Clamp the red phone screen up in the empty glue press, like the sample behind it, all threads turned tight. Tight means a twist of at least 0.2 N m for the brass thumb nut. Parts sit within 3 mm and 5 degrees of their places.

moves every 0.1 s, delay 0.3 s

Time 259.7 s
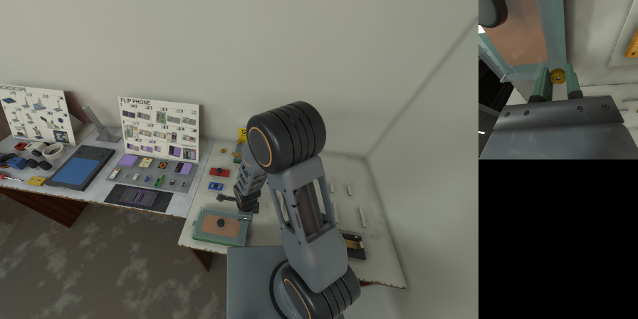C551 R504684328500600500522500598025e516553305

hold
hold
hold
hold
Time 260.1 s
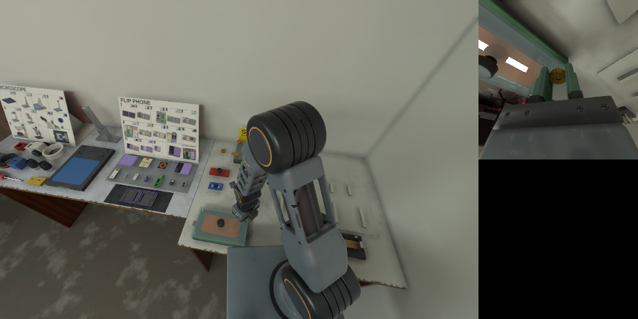C551 R504684328500600500576500565025e516553305

hold
hold
R500500500499475500500
R500500500499451500500
R500500500500442500500
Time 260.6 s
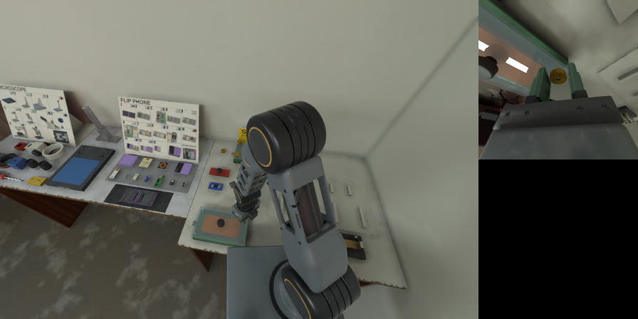C551 R504684328500600500575500566033e516553305

R500499500500441501500
R500499500500441501500
R501500500500441500500
R500500500500441500500
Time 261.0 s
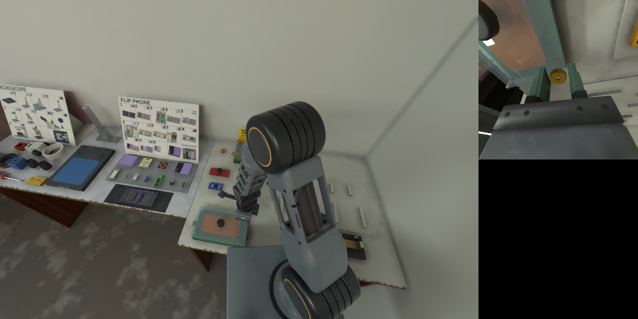C551 R504684328500600500515500599033e516553305

R500500500500442501500
R500500500500442501500
R500500500500442500500
R500500500500441500500
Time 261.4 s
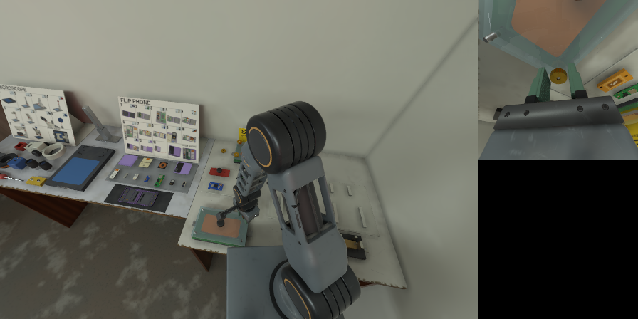C551 R504684328500600500432500573033e516553305

R500500500499441500500
R500500500499441500500
R500500501500442500500
R500500500500442501500
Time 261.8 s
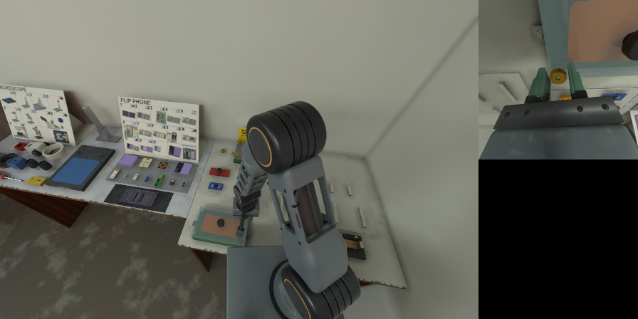C551 R504684328500600500400500493033e516553305

R500500500500441501500
R500500500500441500500
R500500500500441500500
R500500500500442500500
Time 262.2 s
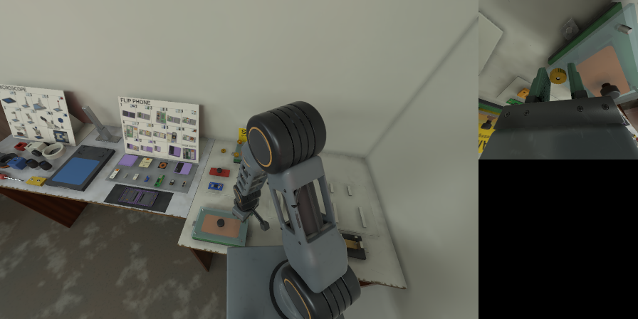C551 R504684328500600500443500418033e516553305

R501500500500442500500
R500500500500441501500
R500500500499441501500
R500500500500441500500
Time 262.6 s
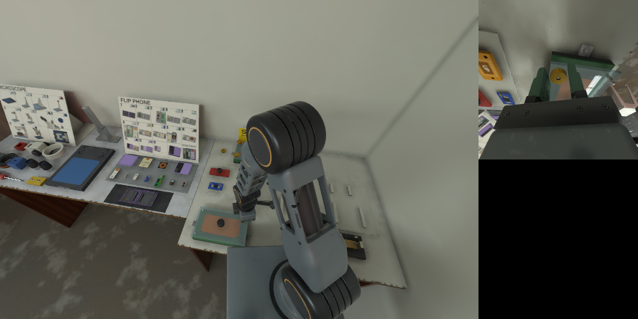C551 R504684328500600500529500404033e516553305

R500500500500441500500
R500500500500441500500
R500500500500446501488
R500500500500466501500
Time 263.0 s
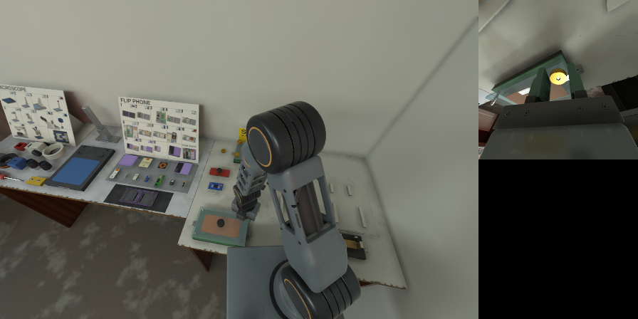C551 R504684328500600500593500463033e516553305

R501499500500488500500
hold
R500500500
hold
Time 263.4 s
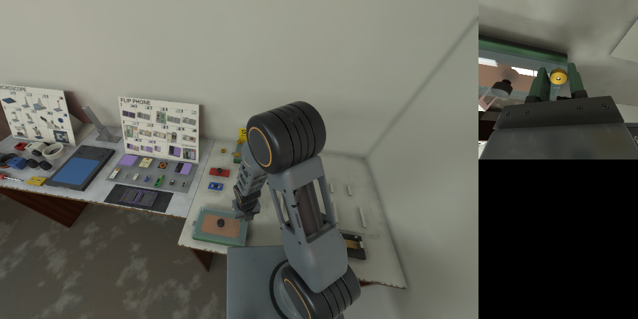C551 R504684328500600500597500526033e516553305

hold
R500500500500500500494
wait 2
R500500500500525500500
R500500500500550500500
R500500500500558499500
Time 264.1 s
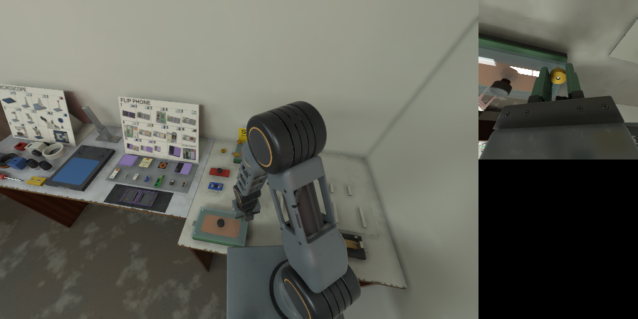C551 R504684328500600500597500526026e516553305

R500500500500559499500
R500500500500559499500
R500500500500559500500
R500500500500559500500
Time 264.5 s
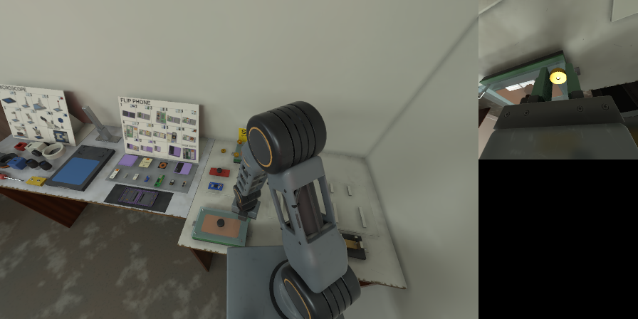C551 R504684328500600500590500457026e516553305

R500501500500558499500
R500501500500558499500
R500501500500559500500
R500500500500559500500
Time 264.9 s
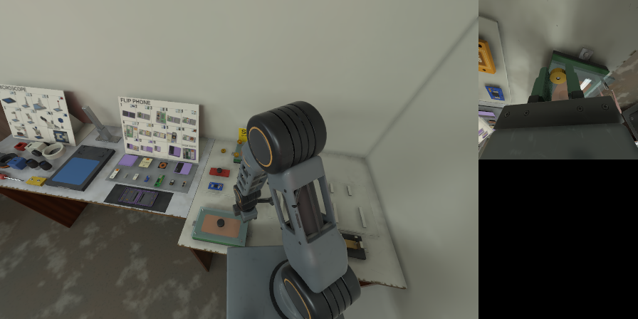C551 R504684328500600500523500403026e516553305

R500500500500559499500
R500500500500559499500
R500500500500558500500
R500500500500558500500
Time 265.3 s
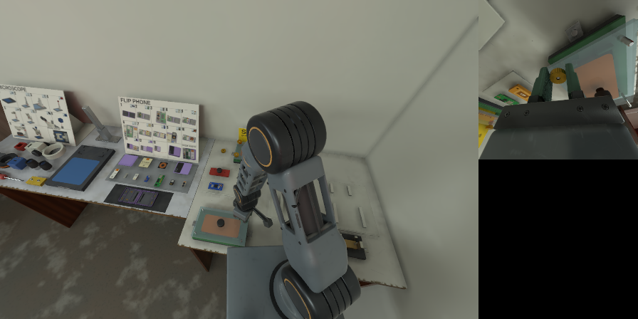C551 R504684328500600500438500422026e516553305

R500500500500559499500
R500500500500559499500
R500500500501559499500
R500500500501559499500
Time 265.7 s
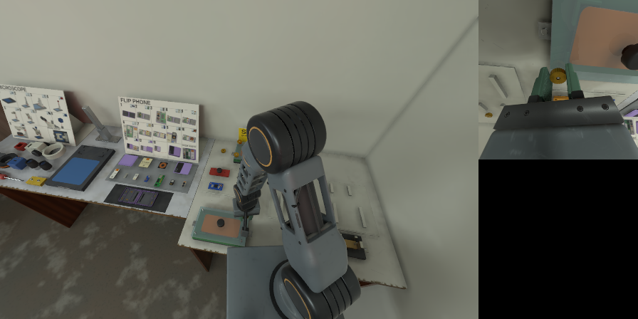C551 R504684328500600500400500499026e516553305

R500500500500559500500
R500500500500559500500
R500500500500559500500
R500500500500558499500
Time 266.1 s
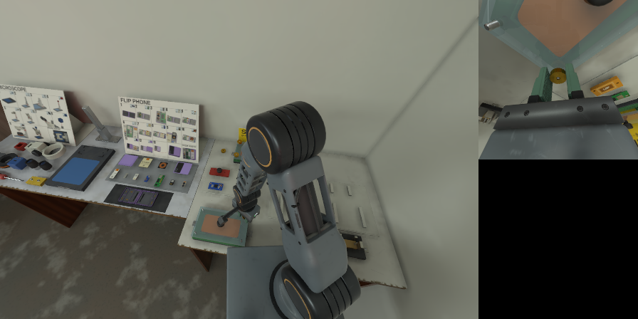C551 R504684328500600500437500578026e516553305

R500500500500559499500
R500500500500559500500
R500500500500554500510
R500500500500533499506
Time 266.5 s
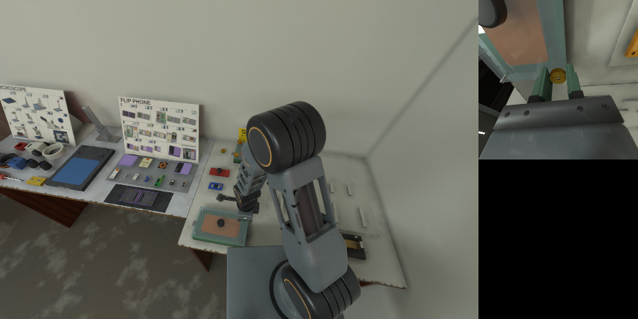C551 R504684328500600500521500598026e516553305

R500500500500512500500
hold
hold
hold
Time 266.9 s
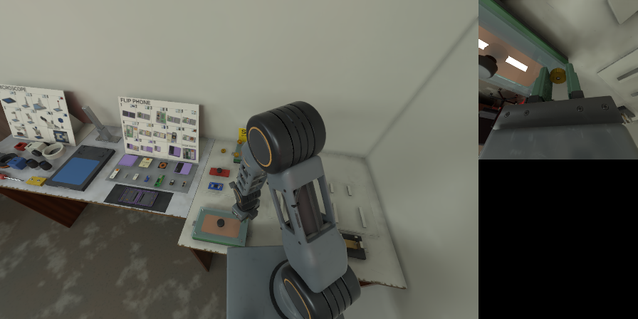C551 R504684328500600500575500566029e516553305

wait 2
R500500500500475500500
R500500500500450500500
R500500500500442500500
R500500500500442500500
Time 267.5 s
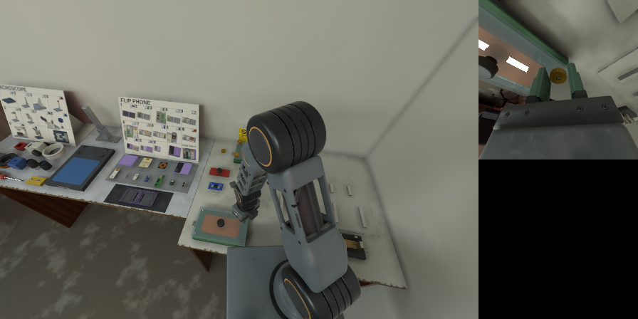C551 R504684328500600500575501566032e516553305

R500500500500441501500
R500500500500442501500
R500500500500442500500
R500500500500441500500
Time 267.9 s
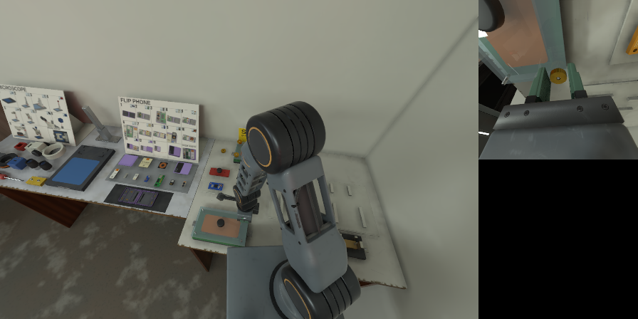C551 R504684328500600500504500600032e516553305

R500500500499441500500
R501500500499442500500
R500500500500441501500
R500500500500441501500
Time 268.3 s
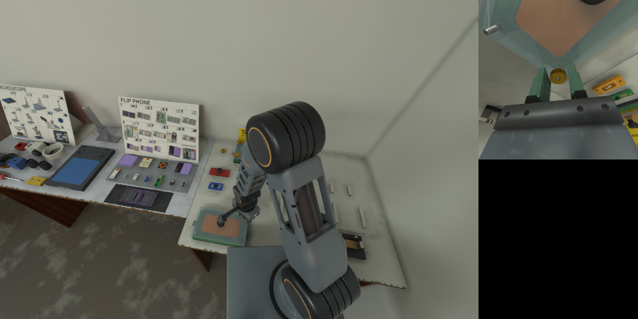C551 R504684328500600500424500565032e516553305

R500500500500442500500
R500500500500442500500
R500500500500441500500
R500500500499441500500
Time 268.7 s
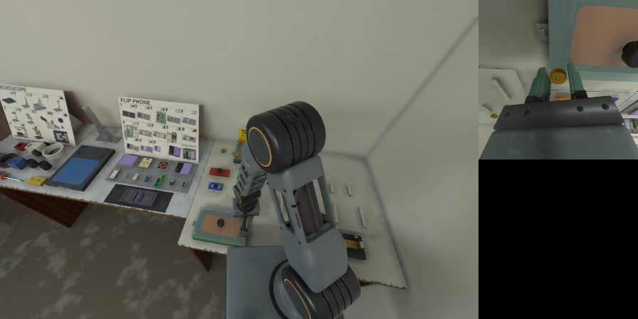C551 R504684328500600500402500482032e516553305

R500500500499441500500
R500500500500442501500
R500500500500442501500
R500500500500442500500
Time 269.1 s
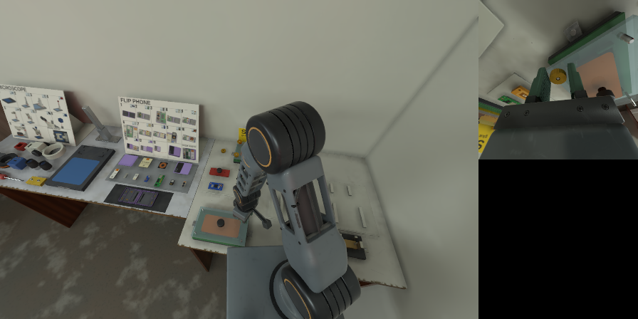C551 R504684328500600500453500412032e516553305

R500500500500441500500
R500500500500441501500
R501500500500442501500
R501500500500442500500
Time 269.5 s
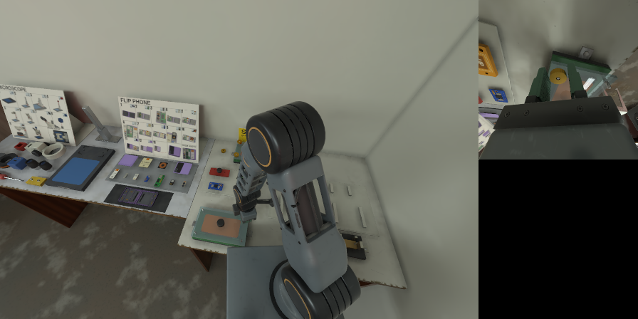C551 R504684328500600500539500408032e516553305

R500500500500441500500
R500500500500445500488
R500500500500467500500
R500499500500489500500
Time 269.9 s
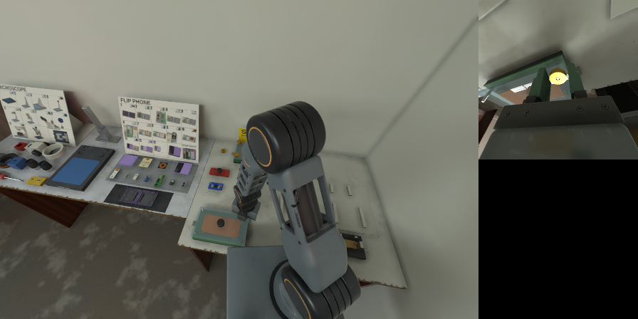C551 R504684328500600500596500473032e516553305

hold
R500500500
hold
hold
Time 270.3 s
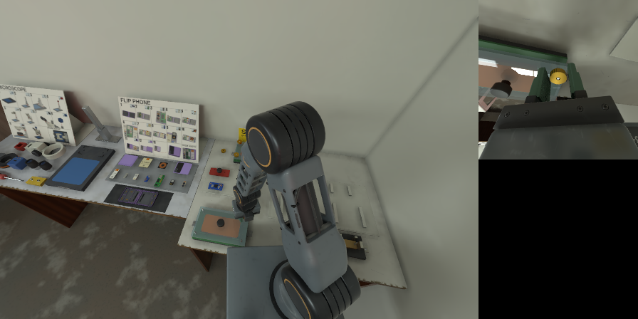C551 R504684328500600500597500524032e516553305

hold
R500500500500525500500
R500501500500550500500
R500501500500557500500
R500500500500558500500
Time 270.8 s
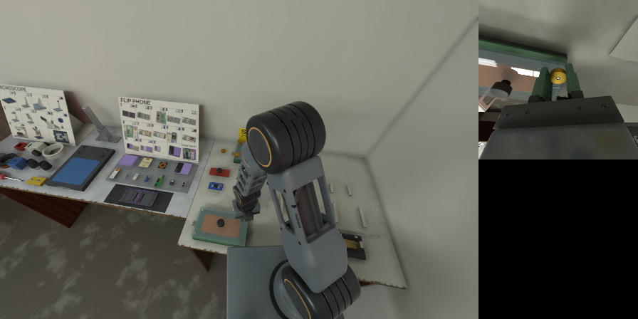C551 R504684328500600500598500519026e516553305

R500500500500559500500
R500501500500559499500
R500501500500559499500
R500501500500559500500
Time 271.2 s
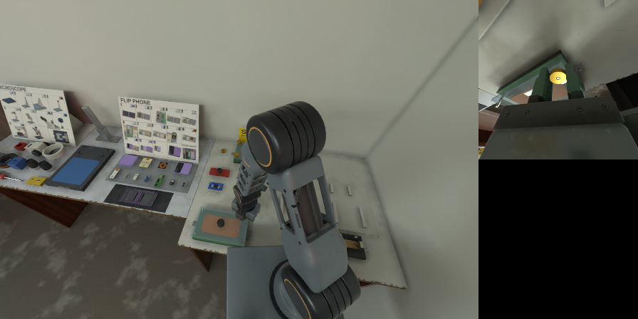C551 R504684328500600500578500437026e516553305

R500501500500558500500
R500501500500558500500
R500500500500559499500
R500500500500559499500
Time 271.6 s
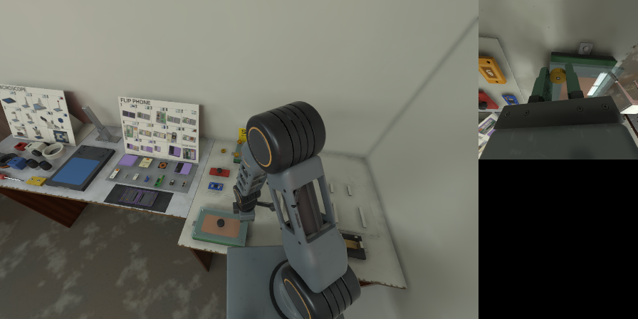C551 R504684328500600500499500400026e516553305

R500500500500559500500
R500500500500559500500
R500500500500559499500
R500501500500559499500
